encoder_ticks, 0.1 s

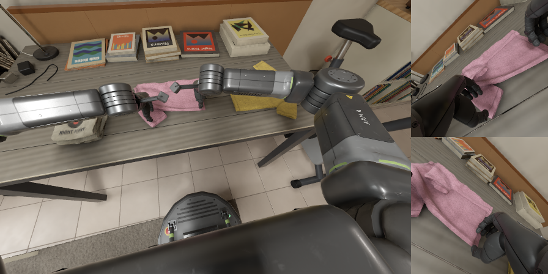R joints 89 33 -89 105 45 -77 76, 556 -90 792, -1 0 -100, 100 0 -1, 30, tips 15 25 124, 21 70 125, 4 71 125, -13 72 122, -27 74 109. L joints 99 39 -103 114 46 -72 86, 527 119 792, 1 0 -100, -100 -1 -1, 38, tips 15 -22 124, 21 -74 125, 4 -75 125, -13 -75 121, -28 -77 109. Torso joints 181. Base. Head -12 52. Camera 147 -15 1249, 46 -13 -88, -20 -98 4
3060,2425,1035,3242,2555,1167,2918,30,15,25,124,21,70,125,4,71,125,-13,72,122,-27,74,109,3176,2494,880,3341,2574,1231,3023,38,15,-22,124,21,-74,125,4,-75,125,-13,-75,121,-28,-77,109,181,0,0,2048,1912,2644

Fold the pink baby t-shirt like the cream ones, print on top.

3039,2420,1027,3228,2531,1184,2923,32,15,23,125,21,71,125,4,71,125,-13,72,122,-27,74,109,3151,2487,873,3327,2546,1244,3030,40,15,-19,124,21,-75,125,4,-74,125,-13,-75,121,-27,-77,109,181,0,0,2048,1912,2644
